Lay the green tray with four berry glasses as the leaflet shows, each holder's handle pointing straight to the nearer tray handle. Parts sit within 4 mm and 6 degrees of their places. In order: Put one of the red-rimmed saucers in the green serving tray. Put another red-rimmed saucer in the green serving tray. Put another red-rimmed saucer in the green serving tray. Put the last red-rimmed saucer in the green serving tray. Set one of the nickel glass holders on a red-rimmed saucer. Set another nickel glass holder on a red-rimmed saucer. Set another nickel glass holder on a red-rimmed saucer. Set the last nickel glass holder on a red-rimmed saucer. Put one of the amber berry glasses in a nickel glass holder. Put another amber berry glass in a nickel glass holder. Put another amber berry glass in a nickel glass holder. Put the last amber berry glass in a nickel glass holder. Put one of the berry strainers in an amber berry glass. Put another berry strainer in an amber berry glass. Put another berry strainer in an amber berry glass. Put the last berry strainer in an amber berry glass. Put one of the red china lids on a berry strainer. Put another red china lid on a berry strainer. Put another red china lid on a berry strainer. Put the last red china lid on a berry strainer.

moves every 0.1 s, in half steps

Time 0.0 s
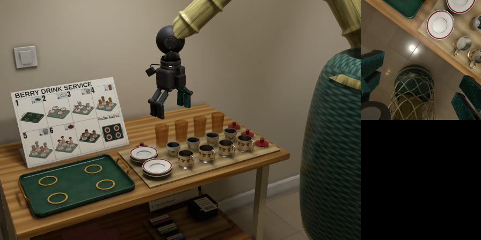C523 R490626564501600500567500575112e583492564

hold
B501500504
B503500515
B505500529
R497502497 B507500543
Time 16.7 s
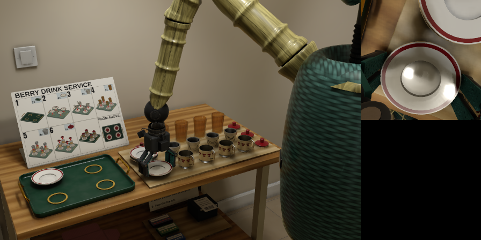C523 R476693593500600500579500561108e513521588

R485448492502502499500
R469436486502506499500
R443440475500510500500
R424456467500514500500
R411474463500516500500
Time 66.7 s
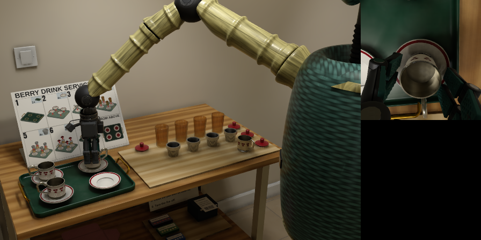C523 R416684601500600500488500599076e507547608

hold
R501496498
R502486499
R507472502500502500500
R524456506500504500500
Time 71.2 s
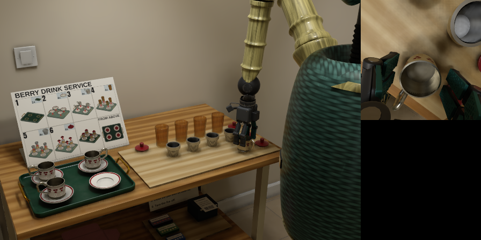C523 R564686640500600500559500580079e577509629

hold
R500498500500500500472
hold
hold
hold
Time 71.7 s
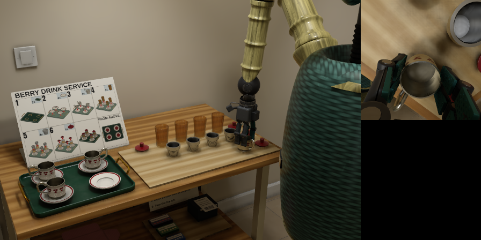C523 R564686640500600500559500580057e577509629

hold
hold
R498488499
R495472495500498500500
R480454487500492500500
R460444478500486500500
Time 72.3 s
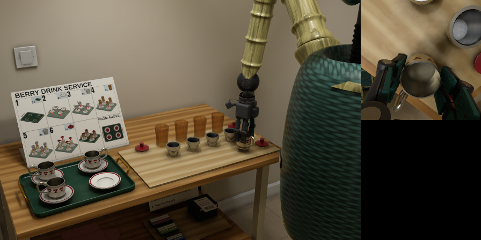C523 R562680639500600500557500582057e583505626

R436448466500478500500e520468467
R418460459500472500500e499478473
R408474455500468500500e476490482
R406484454498466501500
R405490452499466502500
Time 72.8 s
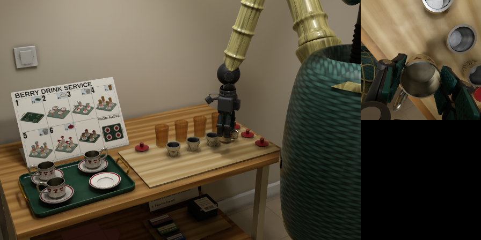C523 R541671628501600500534499594057e579499619

R405496450499466502500
R403496451501466502500
R403498451501466502500e455518502
R405498450498466501500e462524511
R403498453499466502500e459524510
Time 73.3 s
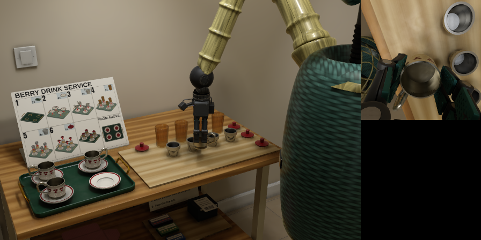C523 R515670615501600501502499600057e565503617

R403498453499466502500e457526508
R403498453499466502500
R403498453499466502500
R406498454498466501500
R403498453500466500500
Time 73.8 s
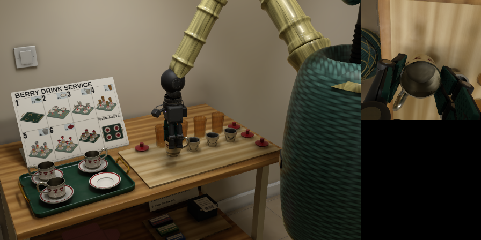C523 R489669602501600500470500595057e551510618

R403498453501466502500e448534500
R403496451499466502500
R405496452499466502500
R405498452499466502500
R405500452501468502500
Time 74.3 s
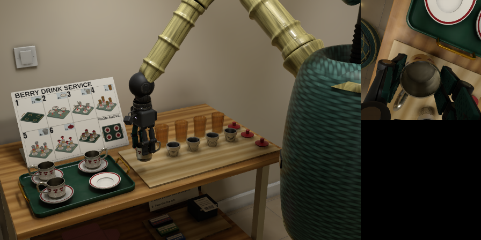C523 R462669589501600500441500581057e536520616

R405502452501468502500e441544490
R406508454501466502500e441550490
R409518457499468502500e437552483
R416526459498472501500e436552479
R437528468501482502500e449542481
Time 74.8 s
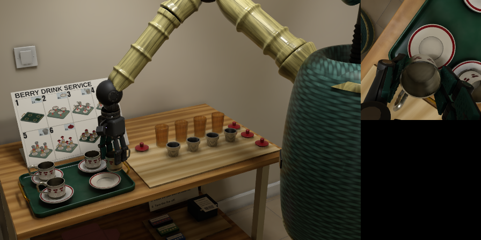C523 R437673576501600500420501559057e519533611

R463528479501494502500e464530483
R483516492
hold
hold
hold
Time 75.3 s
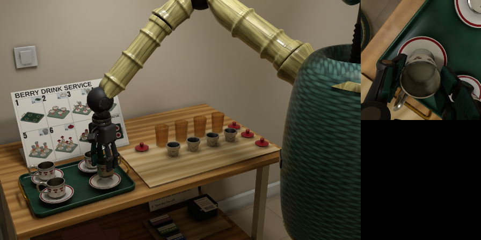C523 R432676573500600500418500557057e514537609

hold
R497510497
R495520495500502500500
R495526495
R498526499
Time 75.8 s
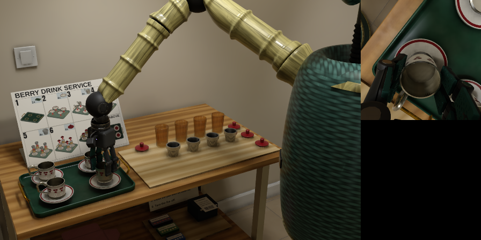C523 R431681572500600500418500558057e511539608

R500522500
R500514500
R502506499
hold
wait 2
R500500500500500500519
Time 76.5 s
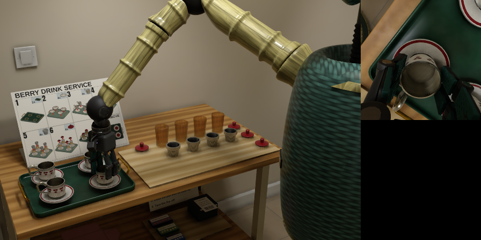C523 R431684573500600500418500558057e510541607

hold
hold
hold
hold
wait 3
R499498498
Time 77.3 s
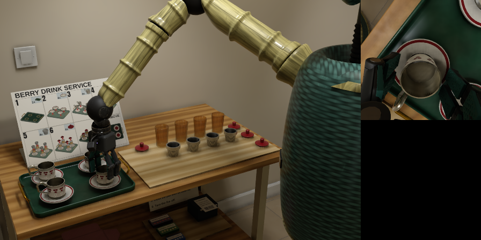C523 R431684573500600500418500558076e510541607

R500486500
R503470503
R510448514
R518434526e547466528
R530434548500498500500e563468545
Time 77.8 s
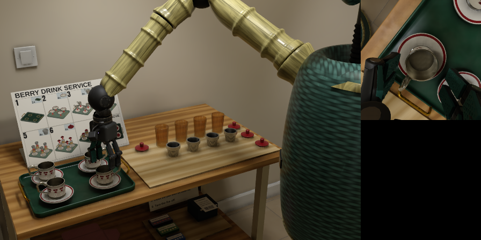C523 R433674576500600500418500558076e516535610

R544442568e572470555
R553456583e575476560
R556474588499498498500e573488558
R555486592e573496558
R557492590502498499503e572502556
